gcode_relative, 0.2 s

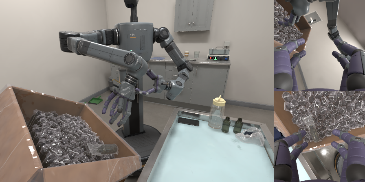R 649 -319 271, 10 -55 -83, -98 -19 0, 81, tips 22 -50 176, 22 50 176, -22 50 176, -22 -50 176. L 467 -124 371, -9 -96 26, -37 27 89, 90, tips 22 54 176, 22 -55 176, -22 -55 176, -22 55 176. Camera 1244 -386 619, -89 29 -36, 32 95 -3

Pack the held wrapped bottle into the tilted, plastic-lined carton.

T1 G91 G1 X-10.7 Y4.7 Z28.9 A0.0 B0.0 C0.0 S80.8
T2 G91 G1 X0.0 Y0.0 Z0.0 A0.0 B0.0 C0.0 S89.8
